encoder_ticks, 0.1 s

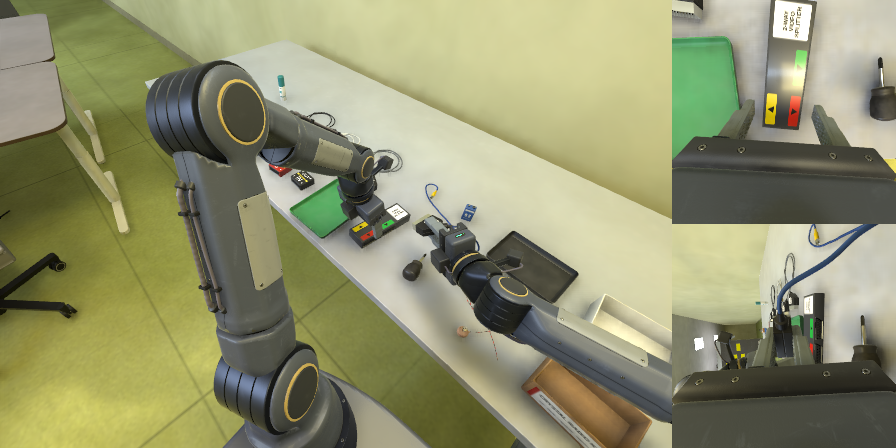R joints 16 79 68 110 25 -37 -23, 492 182 927, 54 80 -27, -2 -31 -95, 19. L joints 15 19 -1 108 -18 36 -18, 464 330 855, 25 -6 -97, -22 -98 0, 73. Torso joints 428. Camera 32 52 1439, 49 43 -76, 66 -75 0
2226,2946,2826,3305,2327,1625,1781,19,2224,2260,2037,3273,1838,2458,1842,73,428

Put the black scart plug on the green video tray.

2200,3006,2836,3333,2235,1457,1838,0,2173,2231,2034,3220,1853,2577,1938,73,428
